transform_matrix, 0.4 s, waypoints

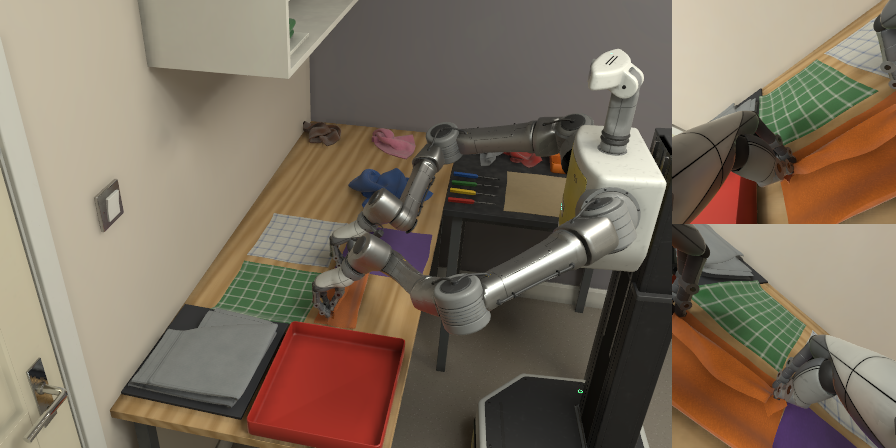R 719 -28 38, 0 0 -100, 100 0 0, 0, tips 18 47 135, 25 57 136, 5 52 135, -11 52 132. L 728 174 37, 0 0 -100, -100 0 0, 0, tips 18 -48 133, 26 -57 137, 6 -54 136, -11 -52 132. Base. Camera 493 1594 1195, 13 -84 -53, -99 -15 0
right matrix: -0.002 1.000 0.004 0.719 1.000 0.002 0.004 -0.028 0.004 0.004 -1.000 0.038; gripper: 0.000; thumb: 0.018 0.047 0.135; index: 0.025 0.057 0.136; middle: 0.005 0.052 0.135; ring: -0.011 0.052 0.132
left matrix: 0.004 -1.000 -0.004 0.728 -1.000 -0.004 -0.001 0.174 0.001 0.004 -1.000 0.037; gripper: 0.000; thumb: 0.018 -0.048 0.133; index: 0.026 -0.057 0.137; middle: 0.006 -0.054 0.136; ring: -0.011 -0.052 0.132
base: 0.000 0.000 0.000

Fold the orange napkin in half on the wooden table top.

right matrix: -0.001 1.000 0.002 0.719 1.000 0.001 0.004 -0.028 0.004 0.002 -1.000 0.038; gripper: 0.008; thumb: 0.014 0.033 0.133; index: 0.025 0.074 0.136; middle: 0.007 0.076 0.137; ring: -0.012 0.079 0.133
left matrix: 0.004 -1.000 -0.006 0.728 -1.000 -0.004 -0.001 0.174 0.001 0.006 -1.000 0.038; gripper: 0.007; thumb: 0.015 -0.032 0.133; index: 0.025 -0.073 0.136; middle: 0.007 -0.073 0.136; ring: -0.012 -0.077 0.133
